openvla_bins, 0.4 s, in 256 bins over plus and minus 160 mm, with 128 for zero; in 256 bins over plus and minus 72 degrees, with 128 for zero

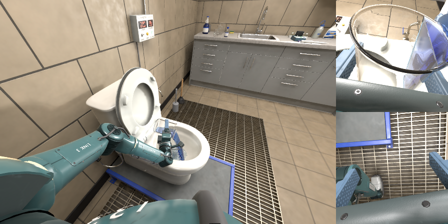R 400 448 359, 8 52 85, 96 19 -20, 110. L -11 91 749, 1 -66 75, -9 74 66, 89. Base. Head 15 40. Camera 1241, 0 -76 -64

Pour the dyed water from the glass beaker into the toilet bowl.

128 128 128 128 128 128 255 135 124 121 133 118 141 184 128 128 128 128 128
